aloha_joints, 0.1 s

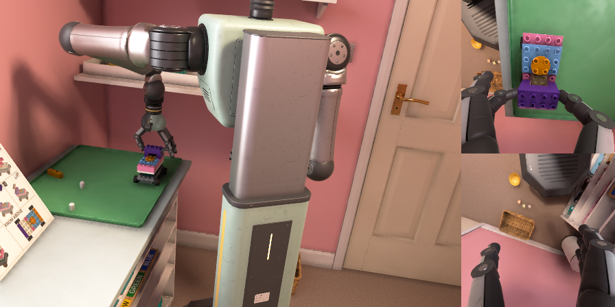R joints -13 3 -15 129 -2 -115 -74, 348 -157 92, 0 0 -100, 0 100 0, 126, tips 0 -75 145, 23 74 147, 0 74 147, -23 74 147. L joints 87 45 -111 115 -70 -11 42, 427 214 113, -1 0 -100, 45 89 0, 57, tips 0 39 139, 23 -79 145, 0 -36 139, -23 -78 145. Torso joints 753. Base. Camera -959 452 716, 85 -34 -39, -33 -94 9
[1.523, 0.783, -1.936, 2.014, -1.226, -0.190, 0.739, 0.45, 0.000, 0.039, 0.139, 0.023, -0.079, 0.145, 0.000, -0.036, 0.139, -0.023, -0.078, 0.145, -0.234, 0.050, -0.253, 2.243, -0.026, -2.005, -1.289, 1.00, 0.000, -0.075, 0.145, 0.023, 0.074, 0.147, 0.000, 0.074, 0.147, -0.023, 0.074, 0.147, 0.753, 0.000, 0.000, 0.000]

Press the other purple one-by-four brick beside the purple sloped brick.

[1.523, 0.784, -1.935, 2.016, -1.227, -0.189, 0.741, 0.36, 0.000, 0.039, 0.140, 0.023, -0.080, 0.145, 0.000, -0.037, 0.140, -0.023, -0.078, 0.145, -0.233, 0.050, -0.254, 2.244, -0.026, -2.006, -1.289, 1.00, 0.000, -0.075, 0.145, 0.023, 0.074, 0.147, 0.000, 0.074, 0.147, -0.023, 0.074, 0.147, 0.753, 0.000, 0.000, 0.000]
